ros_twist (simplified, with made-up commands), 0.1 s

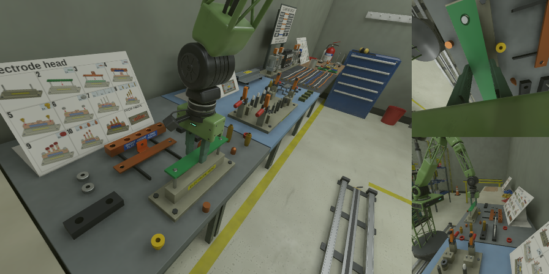R 725 1 105, 0 0 -100, 99 12 0, 35. Base. Camera 444 304 446, 54 -64 -55, -71 -70 12

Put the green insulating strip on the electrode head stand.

twist: {linear: {x: 0.000, y: 0.000, z: -0.090}, angular: {x: 0.00, y: 0.00, z: 0.00}}
gripper: {position: 0.000}
cmd_vel: {linear: {x: 0.000, y: 0.000}, angular: {z: 0.00}}
